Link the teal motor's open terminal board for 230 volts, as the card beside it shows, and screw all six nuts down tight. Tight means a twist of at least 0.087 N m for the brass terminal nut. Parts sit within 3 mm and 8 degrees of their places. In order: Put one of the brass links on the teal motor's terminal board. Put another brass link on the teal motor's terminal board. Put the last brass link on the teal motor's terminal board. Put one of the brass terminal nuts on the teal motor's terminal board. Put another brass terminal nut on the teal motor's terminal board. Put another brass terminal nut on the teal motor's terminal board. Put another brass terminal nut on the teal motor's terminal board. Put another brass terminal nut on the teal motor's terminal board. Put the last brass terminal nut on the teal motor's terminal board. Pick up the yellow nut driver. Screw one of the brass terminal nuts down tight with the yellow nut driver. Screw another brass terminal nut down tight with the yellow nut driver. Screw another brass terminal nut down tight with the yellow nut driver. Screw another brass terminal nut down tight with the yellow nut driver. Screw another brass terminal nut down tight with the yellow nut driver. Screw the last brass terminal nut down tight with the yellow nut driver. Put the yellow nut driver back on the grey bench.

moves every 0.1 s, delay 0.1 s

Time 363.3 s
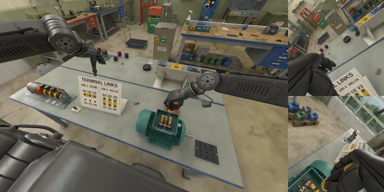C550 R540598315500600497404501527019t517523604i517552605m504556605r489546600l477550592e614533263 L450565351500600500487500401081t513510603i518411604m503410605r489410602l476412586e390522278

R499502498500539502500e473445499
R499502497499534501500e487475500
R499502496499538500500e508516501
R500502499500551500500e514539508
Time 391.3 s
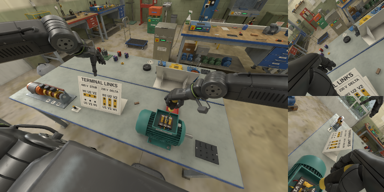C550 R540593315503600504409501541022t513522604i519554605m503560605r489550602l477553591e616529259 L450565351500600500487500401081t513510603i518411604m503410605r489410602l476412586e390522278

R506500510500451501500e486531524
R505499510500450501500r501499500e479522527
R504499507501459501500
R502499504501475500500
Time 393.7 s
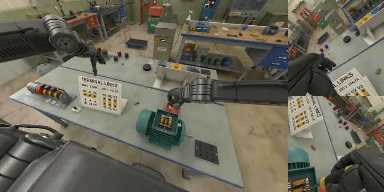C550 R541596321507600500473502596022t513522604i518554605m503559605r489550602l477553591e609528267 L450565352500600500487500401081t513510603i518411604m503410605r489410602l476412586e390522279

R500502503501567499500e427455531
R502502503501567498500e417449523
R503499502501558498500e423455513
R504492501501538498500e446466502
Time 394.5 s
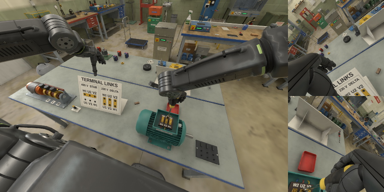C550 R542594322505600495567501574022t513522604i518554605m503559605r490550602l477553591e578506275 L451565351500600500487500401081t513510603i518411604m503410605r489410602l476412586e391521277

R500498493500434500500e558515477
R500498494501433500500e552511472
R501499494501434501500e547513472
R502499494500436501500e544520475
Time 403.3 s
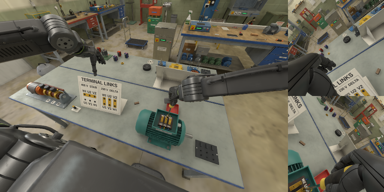C550 R540593320507600498482503598022t512521605i517554605m503559605r489550602l477553591e598510266 L450565351500600500487500401081t513510603i518411604m503410605r489410602l476412586e389522278

R504498496501447501500e526519487
R503497498501450502500e531541493
R503498499501452502500e532561499
R505499498500447502500
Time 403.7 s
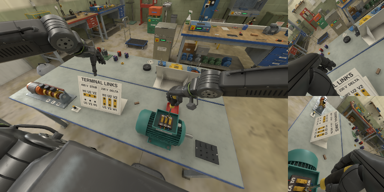C550 R541593319507600503426504567022t512521605i517554605m503559605r489550602l477553591e609516261 L450565351500600500487500401081t513510603i518411604m503410605r489410602l476412586e390522278

R506499497500441501500
R505498497499436501500
R503498498499436502500t503528489i500485495e481529528
R501498499499452502500
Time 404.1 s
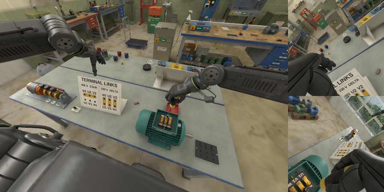C550 R542593319505600506401504516022t512521605i517554605m503559605r489550602l477553591e614536264 L450565351500600500487500401081t513510603i518411604m503410605r489410602l476412586e389522278

hold
R500499498
R501499497500498500500
hold
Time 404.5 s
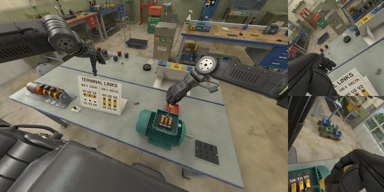C550 R543593319499600506406502466022t513522604i517554605m503559605r489550602l477553591e610540269 L450565351500600500487500401081t513510603i518411604m503410605r489410602l476412586e390522277

hold
R500506500499500499500
R500511501
R500513500
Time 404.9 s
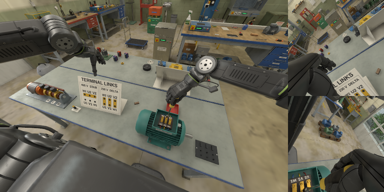C550 R543593319500600506406502465022t513522604i517554605m503559605r490550602l477553591e609540270 L450565351500600500487500401081t513510603i518411604m503410605r489410602l476412586e389522278

R501509499500504500500
R500505498500522500500e509493490
R499502497500543500500e516483481
R499502498500559500500
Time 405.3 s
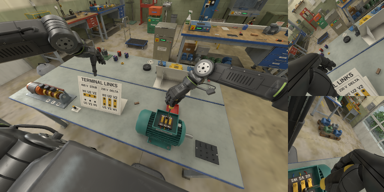C550 R543596320501600505404502471022t513522604i517554605m503559605r490550602l477553591e610541269 L450565351500600500487500401081t513510603i518411604m503410605r489410602l476412586e390522278

R498502498500564500500e508457479
R498502499501560501500
R497502499501554501500t501527490m500489496
R497502498500550501500e485465500
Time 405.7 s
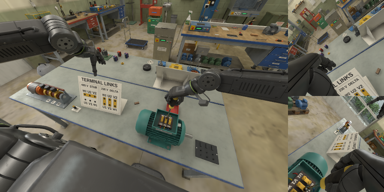C550 R542596320505600504409504540022t513522604i517554605m503559605r490550602l477553591e612528263 L450565352500600500487500401081t513510603i518411604m503410605r489410602l476412586e389522278

R498502498499552501500e492493505
R499502501500556501500
R500501503502562501500
R500501504502565500500e473505528
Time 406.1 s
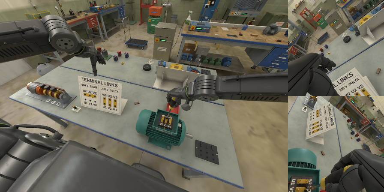C550 R541597320506600499448504585022t513521604i517554605m502559605r490549601l477553591e609521264 L450565352500600500487500401081t513510603i518411604m503410605r489410602l476412586e390522278

R499501503502566500500e458492532
R499501503501566499500e442476531
R500501502501566499500e433470527
R501500501501563499500e429467520
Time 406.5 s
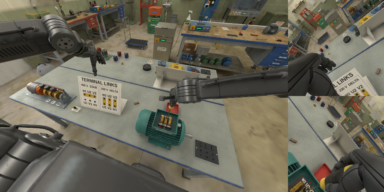C550 R541597321503600496522503598022t513521604i517554605m502559605r490549601l477553591e597519273 L450565352500600500487500401081t513510603i518411604m503410605r489410602l476412586e390521278

R502494500501545499500e446472509
R503488499501521499500t500528490e468476498
R502488498501487499500e498482489
R501492496500460499500e529497485
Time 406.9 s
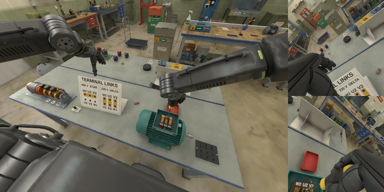C550 R541595322501600495571503570022t513521604i517554605m502559605r490549601l477553591e580508276 L450565351500600500487500401081t513510603i518411604m503410605r489410602l476412586e391521278

R501496494500442500500
R500498494500436500500
R501498495500434500500e549509474
R501498495500434500500e545512474
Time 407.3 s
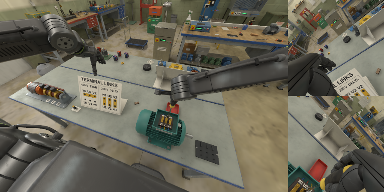C550 R541593321504600496523503597022t513521605i517554605m502559605r490550602l477553591e591508270 L450565351500600500487500401081t513510603i518411604m503410605r489410602l476412586e390521278

R501498495500438501500e538513477
R502499495500443501500e526508482
R503498497501448502500e522514488
R503497499502451502500e528536494
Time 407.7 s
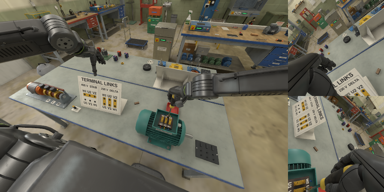C550 R541593320507600499452504587022t513521605i517554605m502559605r490550602l477553591e604512262 L450565351500600500487500401081t513510603i518411604m503410605r489410602l476412586e390522278

R502497499501452502500e534560498
R504499498500449501500
R506500497500442501500
R505499498500437502500
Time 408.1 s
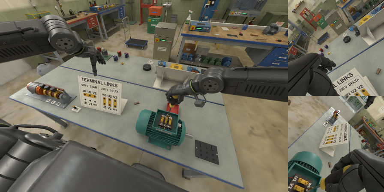C550 R542593320506600503412504547022t513521605i517554605m502559605r490550602l477553591e613526261 L450565351500600500487500401081t513510603i518411604m503410605r489410602l476412586e390522278

R503498498499434502500e483534527
R501498498499447502500e479518526
R500498499499468501500
R500498498500487501500t499528489m502489496r500498499
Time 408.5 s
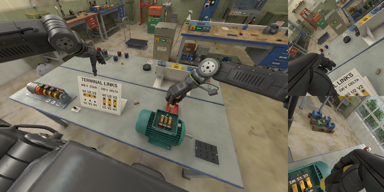C550 R543593320501600505403503476022t513521605i517554605m502559605r490550602l477553591e610540268 L450565351500600500487500401081t513510603i518411604m503410605r489410602l476412586e389522278

hold
hold
R501501498500500500500
R500506499499500499500
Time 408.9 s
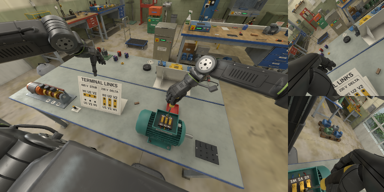C550 R543593319500600505406502465022t511521605i517553605m504559605r489550602l477553591e609540270 L450565351500600500487500401081t513510603i518411604m503410605r489410602l476412586e390522278

R500512499498500498500t502528489m500489496r501496499
R500513499499500498500
R500510498500504499500
R500505498500522499500e509493490
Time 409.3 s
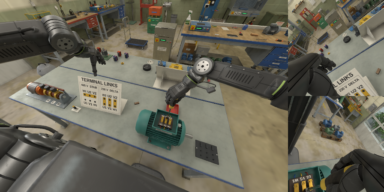C550 R543596320501600504406503465022t511521604i517553605m504559605r489551602l477553591e608542271 L450565351500600500487500401081t513510603i518411604m503410605r489410602l476412586e390522278

R500502497500542499500t503528490e516483481
R499502498500558500500
R498502498501563501500e510460478
R498502499501559502500
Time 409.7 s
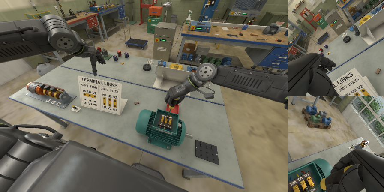C550 R543596320505600503400505503022t512521604i517553605m503559604r489550602l477553591e612537266 L450565351500600500487500401081t513510603i518411604m503410605r489410602l476412586e390522278

R497502499501552502500e480438494
R498502499500548501500e474446500
R499502499499547500500e481470503
R499502499500548501500
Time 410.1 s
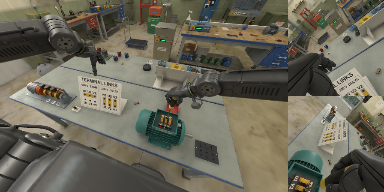C550 R541597320505600501423504564022t512521605i517553605m503559604r490550602l477553591e608518263 L450565352500600500487500401081t513510603i518411604m503410605r489410602l476412586e390522278

R500502501501551501500
R501501502501557501500t503529489m500490497r500498499e484506519
R501501503501562500500
R500502503501565500500e459494530
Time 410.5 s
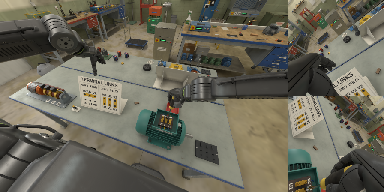C550 R541596320504600497472504596022t512521605i517553605m503559604r489550602l477553591e605517266 L450565352500600500487500401081t513510603i518411604m503410605r489410602l476412586e390521278

R499502503501566499500e449489530
R500501502501566499500e443486527
R501498501501557498500
R502492499501536499500e470491510
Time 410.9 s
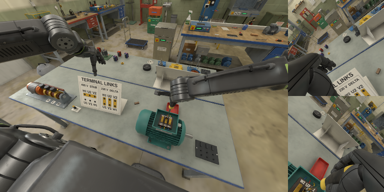C550 R541597322500600495546504589022t512521604i517553605m503559604r489550601l477553591e590514275 L450565352500600500487500401081t513510603i518411604m503410605r489410602l476412586e390521278

R503488498500507499500
R502489497500475500500
R501493495500451500500e532496480
R500497494500439500500e541500475
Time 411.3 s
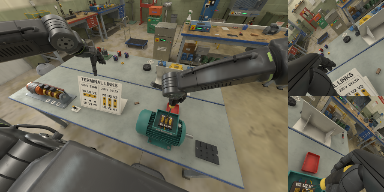C550 R541594321500600495563504577022t512521604i517553605m503559605r489550601l477553591e586511275 L450565351500600500487500401081t513510603i518411604m503410605r489410602l476412586e390521277

R500498494501435500500e543503473
R500498495500434500500e541506473
R501498495500436500500e534504475
R502498496500441501500e522500480
